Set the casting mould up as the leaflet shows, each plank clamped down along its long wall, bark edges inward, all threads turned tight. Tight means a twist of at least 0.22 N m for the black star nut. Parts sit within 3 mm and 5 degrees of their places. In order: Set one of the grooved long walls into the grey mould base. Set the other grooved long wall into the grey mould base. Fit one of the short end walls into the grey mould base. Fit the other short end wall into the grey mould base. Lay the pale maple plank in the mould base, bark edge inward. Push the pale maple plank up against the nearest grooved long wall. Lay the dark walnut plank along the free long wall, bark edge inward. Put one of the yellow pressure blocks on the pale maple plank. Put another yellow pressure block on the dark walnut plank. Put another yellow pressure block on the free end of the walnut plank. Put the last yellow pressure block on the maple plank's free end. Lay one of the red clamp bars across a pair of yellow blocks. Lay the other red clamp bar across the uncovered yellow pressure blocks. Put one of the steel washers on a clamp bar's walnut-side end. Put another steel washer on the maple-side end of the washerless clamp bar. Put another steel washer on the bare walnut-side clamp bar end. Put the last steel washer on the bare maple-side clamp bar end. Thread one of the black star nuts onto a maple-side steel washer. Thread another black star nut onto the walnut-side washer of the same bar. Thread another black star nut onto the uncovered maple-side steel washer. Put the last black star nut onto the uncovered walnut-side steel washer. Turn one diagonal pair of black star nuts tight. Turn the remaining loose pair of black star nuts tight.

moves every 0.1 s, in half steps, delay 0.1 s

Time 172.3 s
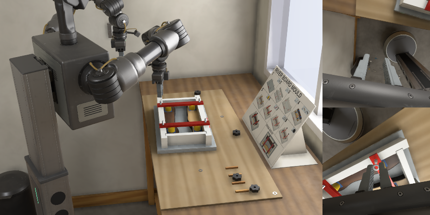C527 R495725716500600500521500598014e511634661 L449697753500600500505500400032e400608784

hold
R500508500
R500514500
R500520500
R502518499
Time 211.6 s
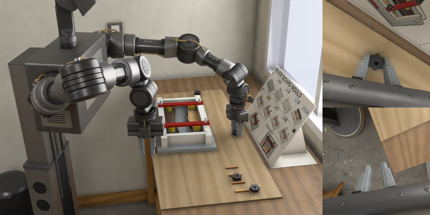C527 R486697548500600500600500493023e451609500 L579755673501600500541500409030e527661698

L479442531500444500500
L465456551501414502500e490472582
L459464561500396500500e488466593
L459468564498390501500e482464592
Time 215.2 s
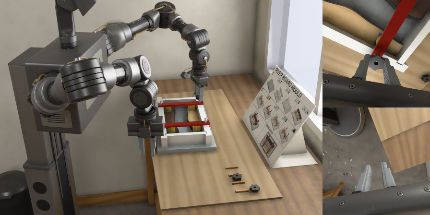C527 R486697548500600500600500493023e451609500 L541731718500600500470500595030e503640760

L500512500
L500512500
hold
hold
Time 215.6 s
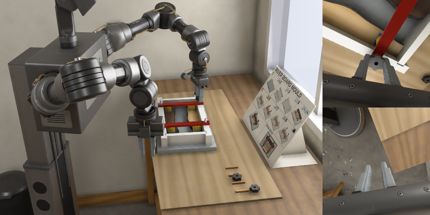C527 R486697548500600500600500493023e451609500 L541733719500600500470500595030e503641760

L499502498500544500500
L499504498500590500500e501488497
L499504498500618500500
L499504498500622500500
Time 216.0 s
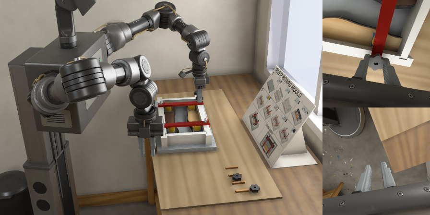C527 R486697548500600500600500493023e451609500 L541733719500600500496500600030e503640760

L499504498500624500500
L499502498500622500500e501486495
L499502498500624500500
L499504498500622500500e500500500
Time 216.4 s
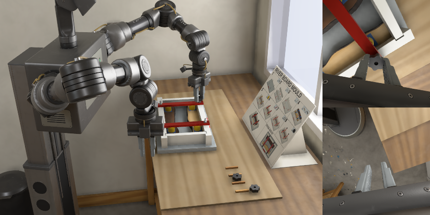C527 R486697548500600500600500493023e452609500 L541733719500600500578500563030e503638759

L499504498500622500500
L498504497500622500500
L498504497500622500500
L498504497500624500500
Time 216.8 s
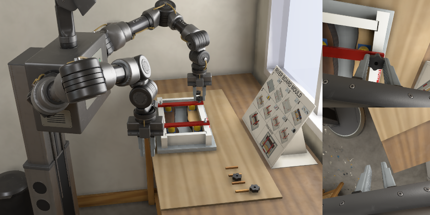C527 R486697548500600500600500493023e451609500 L541733719500600500599500487030e503638759

L498504497500624500500e502506499
L498504497500622500500
L498504497500622500500
L498504497500622500500
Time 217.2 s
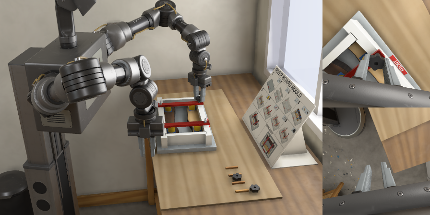C527 R486697548500600500600500493023e451609500 L541733719500600500558500418030e503638759

L496504498500622500500e499506503
L496502498500622500500
L496502498500622500500
L497502499500622500500
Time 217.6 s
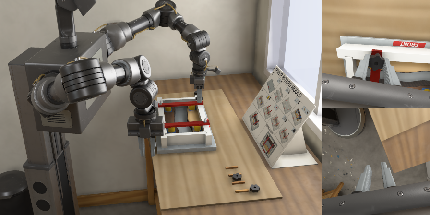C527 R486697548500600500600500493023e451609500 L541733719500600500479500402030e503638759

L497504499500622500500e502506499
L497504499500624500500
L497504499500624500500
L497504499500622500500
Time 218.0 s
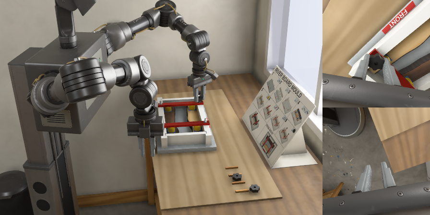C527 R486697548500600500600500493023e451609500 L541733718500600500420500440030e503638759

L497504499500620500500e500502500
L497504499500620500500e499508503
L499502498500622500500
L499502498500616500500
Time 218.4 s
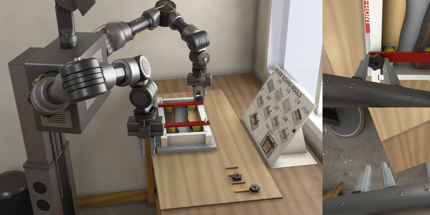C527 R486697548500600500600500493023e451609500 L541733718500600500402500517030e503638759

L499502498500576500500
L499502498500532500500
L499502498500508500500
hold
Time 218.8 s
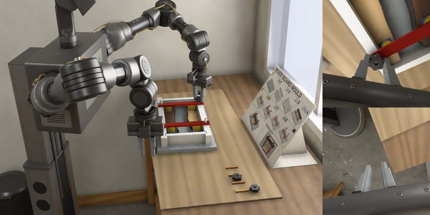C527 R486697548500600500600500493023e451609500 L541733718500600500425500566030e503637759

hold
L499502498500500500512
hold
hold
hold
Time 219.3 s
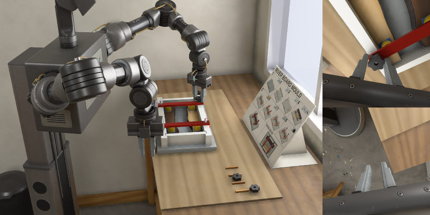C527 R486697548500600500600500493023e451609500 L541733718500600500425500566042e503637758

hold
hold
L499468503500498500500
L500440504500490500500
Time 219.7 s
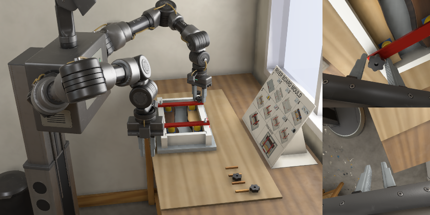C527 R486697548500600500600500493023e451609500 L541733718500600500425500566042e503637758

L502444520500452500500
L502474538500412500500
L504500551500388500500e479510524
L507510556500380500500e481514523
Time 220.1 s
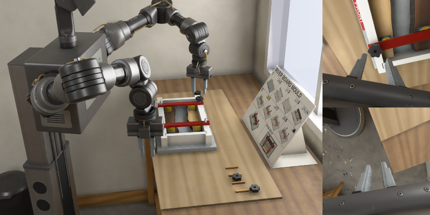C527 R486697547500600500600500493023e451609500 L541725723500600500405500533042e500635762

L506514554500380500500e481516523
L505514553500378500500
L504514551500380500500
L504512551500380500500
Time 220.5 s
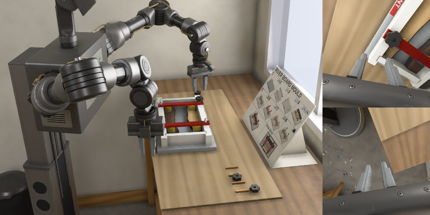C527 R486697548500600500600500493023e451609500 L542727734500600500412500452042e496638766

L504514554500382500500
L506512554500380500500e484516516
L506514554500378500500e487512513
L506512550502380499500
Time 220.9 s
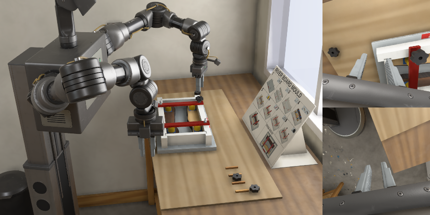C527 R486697548500600500600500493023e451609500 L543730744500600499474499403042e493642770

L504512551502380499500
L504512551500380500500
L505514553500380500500
L505514553500380500500
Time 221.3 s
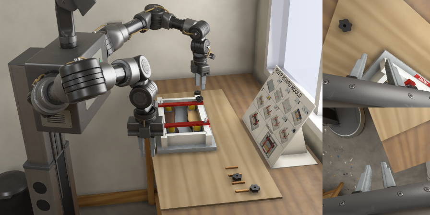C527 R486697548500600500600500493023e451609500 L545732754500600499553499415042e490645773

L505512553501380502500e494506506
L505512553501380502500
L507512552502380499500
L505514553502378499500
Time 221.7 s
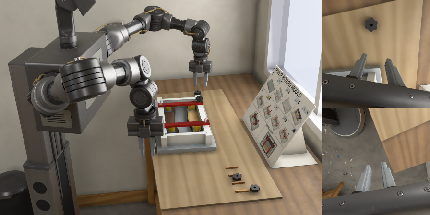C527 R486697548500600500600500493023e451609500 L546735765500600499598500480042e489648774

L504514554500378500500
L504512551500384500500
L505510544500402500500
L503508533502424499500
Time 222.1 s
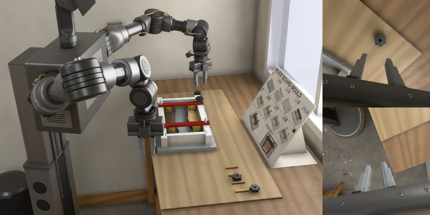C527 R486697548500600500600500493023e451609500 L547738775500600499582500557042e489651774

L501504518502456499500
hold
hold
hold
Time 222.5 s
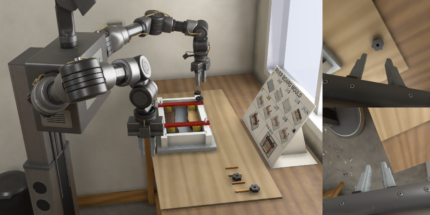C527 R486697548500600500600500493023e451609500 L547739778500600500563500577042e489653774

L491518508
L483540515498502501500e490510503
L478562518e493518504
L484568512500502500500
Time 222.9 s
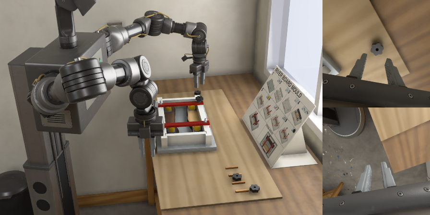C527 R486697548500600500600500493023e451609500 L545743780500600500564500577042e488654774

L490560506
L497544502
L500522500
hold
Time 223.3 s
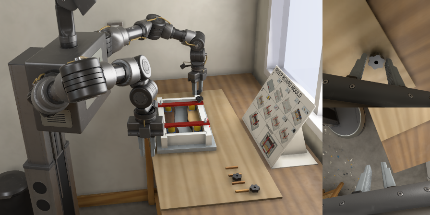C527 R486697548500600500600500493023e452609500 L543754781500600500565500576042e488658774

hold
hold
L500500500500500500460
L500500500500500500460
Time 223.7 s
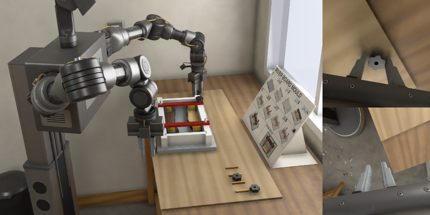C527 R486697548500600500600500493023e452609500 L543755781500600500565500576042e489659774

L500500500500500500460
hold
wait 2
L497474490
L493448476
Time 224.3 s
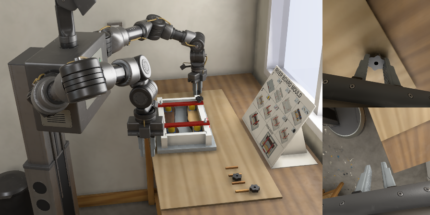C527 R486697548500600500600500493023e452609500 L543755781500600500565500576030e489659774

L484432442
L473434411
L466438392
Re500502500 L466442388e491468505
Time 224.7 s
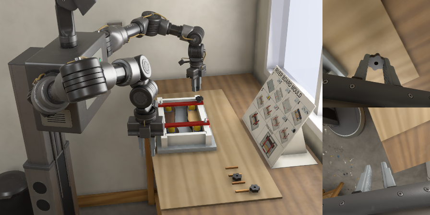C527 R486697548500600500600500493023e452609500 L541744772501600500565499576030e484654777

L467448385e506460494
L466452383e514458489
L462458381e524462481
L461464379e533460473
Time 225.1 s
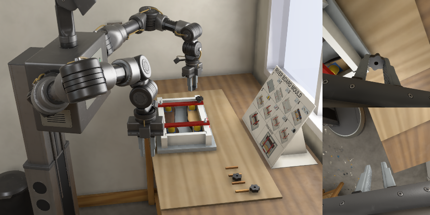C527 R486697548500600500600500493023e452609500 L534733750501600500565499576030e483648778

L462466381e543458463
L466468383e550458454
L471474399
L476482424
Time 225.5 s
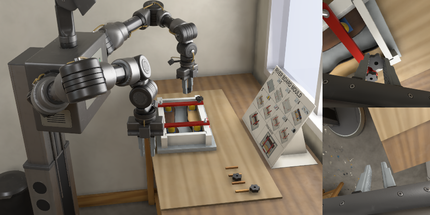C527 R486697548500600500600500493023e452609500 L527726726501600500565499576030e491640771

L485490455
hold
hold
hold
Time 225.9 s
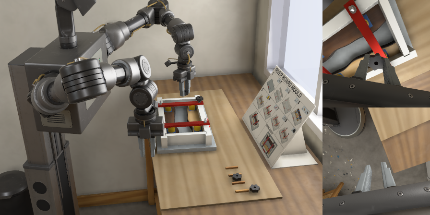C527 R486697547500600500600500493023e452609500 L524724716500600500565500576030e496637766

hold
B500500503
L499498498 B500500514
B500500530
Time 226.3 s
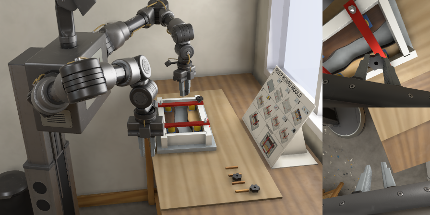C527 R486697548500600500600500494023e452609500 L523724716500600500564500576030e495637767

R500498504 L499500503 B500500546
R501498506 L500502507 B500500558
R501498506 B500500567
L498500504 B500500572
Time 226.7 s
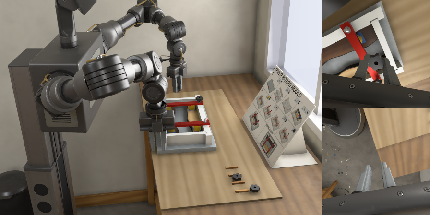C527 R494697556500600500600500503023e468609507 L515723727500600500557500582030e479637777

R500500500 B500500573
B500500570
B500500564
B500500554
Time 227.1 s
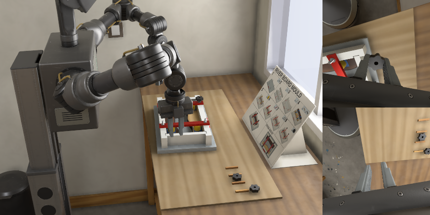C527 R511697581500600500596500527023e495609524 L490724752500600500536500593030e447637790

R499500498 B500500543
B500500527
R500500496 L502498496 B500500511
R500500493 L504498495
